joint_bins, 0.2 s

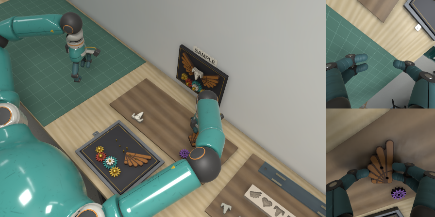R joints 139 53 -114 75 118 -72 156, 622 -168 15, 0 -1 -100, -42 -91 1, 46, tips 0 -33 130, 12 31 131, -12 31 131. L joints 131 95 -71 115 -65 103 -92, 431 295 169, 0 0 -100, -82 -57 0, 52, tips 0 35 132, 12 -34 133, -12 -34 133. Torso joints 316. Base. Camera 11 -517 1074, 46 41 -79, 71 -71 4

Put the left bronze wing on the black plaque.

128 128 128 128 128 128 128 63 128 130 127 128 126 127 128 126 127 128 128 128 128 128 128 128 104 128 128 128 128 128 128 128 128 128 128 128 128 128
